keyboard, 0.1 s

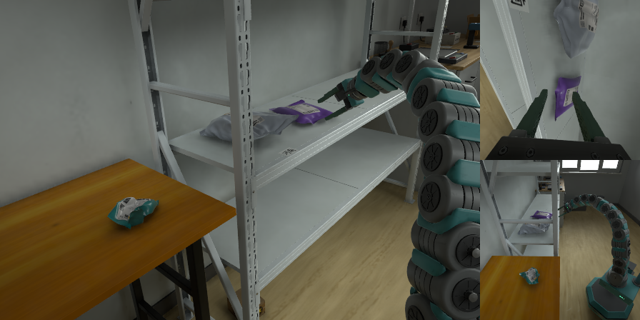R 261 355 1124, -45 58 67, -32 -81 49, 50. Camera 1244, -2 42 91, 100 5 0

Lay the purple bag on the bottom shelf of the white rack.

> d14 r3 w15 e2
